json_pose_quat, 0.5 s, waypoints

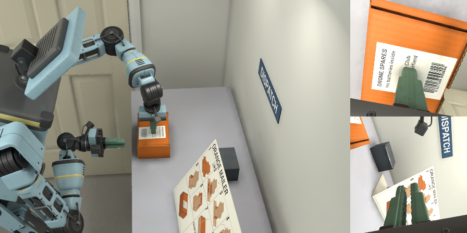R 389 -37 1016, 100 -7 -1, 1 0 100, 8. L 514 118 932, 1 0 -100, -100 2 -1, 0. Base. Camera 502 -1256 2200, 6 75 -65, 100 -7 0
{"right": {"position": [0.389, -0.037, 1.016], "rotation": [0.516, 0.518, 0.485, 0.480], "gripper": 0.008}, "left": {"position": [0.514, 0.118, 0.932], "rotation": [0.002, -0.702, 0.713, -0.003], "gripper": 0.000}, "base": [0.000, 0.000, 0.000]}

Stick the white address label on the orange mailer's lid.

{"right": {"position": [0.390, -0.037, 1.016], "rotation": [0.515, 0.517, 0.486, 0.481], "gripper": 0.009}, "left": {"position": [0.477, 0.119, 0.934], "rotation": [0.001, -0.701, 0.713, -0.001]}}
